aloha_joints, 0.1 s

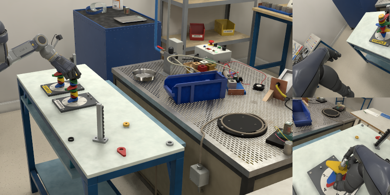R joints -23 58 66 71 -88 -77 97, 545 -434 138, 33 -23 -91, -57 -82 0, 19, tips 17 23 107, 17 69 108, 6 45 66, -10 41 59, -22 41 53. L joints 7 105 -81 89 -112 94 -100, 491 -49 342, 0 0 -100, -100 0 0, 96, tips 15 12 123, 21 -106 124, 4 -106 125, -13 -107 122, -28 -104 102. Torso joints 648. Base. Camera -1335 -691 886, 91 -5 -41, -5 -100 2
[0.116, 1.838, -1.410, 1.551, -1.949, 1.645, -1.740, 1.00, 0.015, 0.012, 0.123, 0.021, -0.106, 0.124, 0.004, -0.106, 0.125, -0.013, -0.107, 0.122, -0.028, -0.104, 0.102, -0.407, 1.007, 1.146, 1.239, -1.537, -1.336, 1.697, 0.20, 0.017, 0.023, 0.107, 0.017, 0.069, 0.108, 0.006, 0.045, 0.066, -0.010, 0.041, 0.059, -0.022, 0.041, 0.053, 0.648, 0.000, 0.000, 0.000]

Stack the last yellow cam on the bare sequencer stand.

[0.116, 1.838, -1.410, 1.551, -1.949, 1.645, -1.740, 1.00, 0.015, 0.012, 0.123, 0.021, -0.106, 0.124, 0.004, -0.106, 0.125, -0.013, -0.107, 0.122, -0.028, -0.104, 0.102, -0.405, 1.007, 1.146, 1.238, -1.536, -1.336, 1.696, 0.16, 0.017, 0.025, 0.106, 0.017, 0.066, 0.107, 0.006, 0.045, 0.066, -0.011, 0.041, 0.058, -0.021, 0.041, 0.053, 0.648, 0.000, 0.000, 0.000]
